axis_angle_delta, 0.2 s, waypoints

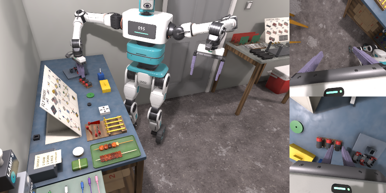R 309 -429 63, -1 0 -100, -39 -92 0, 33. L 350 471 325, 0 0 -100, 0 -100 0, 128. Base. Camera 1355 487 871, -75 -27 -60, -37 93 5

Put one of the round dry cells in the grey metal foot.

right position: 0.0 -0.1 -0.8; rotation: -0.11 -0.17 -0.98 0.5
left position: 0.0 0.0 0.0
base: 0.0 0.0 0.0
